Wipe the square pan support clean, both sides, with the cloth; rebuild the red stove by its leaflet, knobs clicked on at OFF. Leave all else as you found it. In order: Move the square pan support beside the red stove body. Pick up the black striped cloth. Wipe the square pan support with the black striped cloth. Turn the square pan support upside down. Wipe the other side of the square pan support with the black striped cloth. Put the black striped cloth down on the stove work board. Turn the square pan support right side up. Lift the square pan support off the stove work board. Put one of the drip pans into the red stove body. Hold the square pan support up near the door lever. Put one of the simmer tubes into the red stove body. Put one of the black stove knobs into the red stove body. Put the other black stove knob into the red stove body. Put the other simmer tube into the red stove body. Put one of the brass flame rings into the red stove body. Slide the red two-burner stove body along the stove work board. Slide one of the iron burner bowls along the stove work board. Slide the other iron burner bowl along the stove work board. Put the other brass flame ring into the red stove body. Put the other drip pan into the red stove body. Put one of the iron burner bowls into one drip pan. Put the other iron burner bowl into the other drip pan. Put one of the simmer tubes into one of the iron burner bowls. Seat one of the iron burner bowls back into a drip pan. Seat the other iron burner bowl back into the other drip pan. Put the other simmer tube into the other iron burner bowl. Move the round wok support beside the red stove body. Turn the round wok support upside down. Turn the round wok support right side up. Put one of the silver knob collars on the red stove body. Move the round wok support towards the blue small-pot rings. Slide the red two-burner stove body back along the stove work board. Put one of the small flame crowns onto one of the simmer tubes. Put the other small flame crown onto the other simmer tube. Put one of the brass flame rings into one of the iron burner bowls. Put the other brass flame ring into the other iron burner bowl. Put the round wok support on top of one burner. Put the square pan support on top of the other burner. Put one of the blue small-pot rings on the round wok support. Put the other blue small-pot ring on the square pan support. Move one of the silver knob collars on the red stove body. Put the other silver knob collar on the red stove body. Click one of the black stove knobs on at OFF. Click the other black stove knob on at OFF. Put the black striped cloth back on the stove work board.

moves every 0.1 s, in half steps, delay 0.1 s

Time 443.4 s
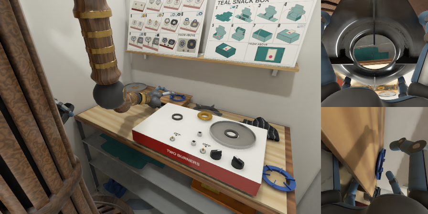C528 R511624508575529559560432458107t500437679i563500679m500563679r437500679e456556374 L359606413512598513401512495195t500626667i627500667m500373667r373500667e321526305

R500502496501500502500t500499500i495500500m500495500r505500500 Lt495458511
R500502496t500498500i495500500m500495500r505500500 Lt495458511
R500502496t500503500i496500499m500496499r504500499 Lt495458511
R499502498502500499500t500509499i491500498m500491498r509500498 Lt495458511
R499500498t500513498i487500497m500487497r514500497 Lt495458511
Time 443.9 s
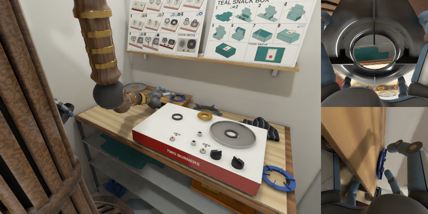C528 R511625507575530559560432457097t500439679i556500679m500556678r443501679e456556374 L359606413512598513401512495195t500626667i627500667m500373667r373500667e321526305

Ri488500497r514498497 Lt495458511
Rt500512498i489500498m500490498r516496497 Lt495458511
Rt500510498i496500499m500496499r512494497 Lt495458511
Rt500508499i502500501m499501501r508492499 Lt495458511
Rt500506499i506500502m499505502r505491499 Lt495458511
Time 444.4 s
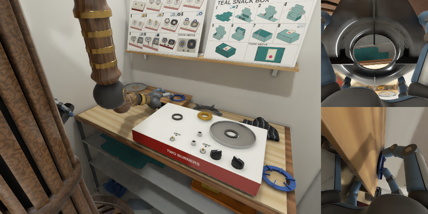C528 R511626507575529559560432457081t500444679i541500675m501544676r447505678e456556374 L359606413512598513401512495195t500626667i627500667m500373667r373500667e321526305

Rt500505499i507500502m499507502r504492499 Lt495458511
Rt500504499i506500501m500504501r504494499 Lt495458511
Ri505500501m500503500r504495499 Lt495458511
Rt500503499m500502500r504496499 Lt495458511
Ri503500501 Lt495458511
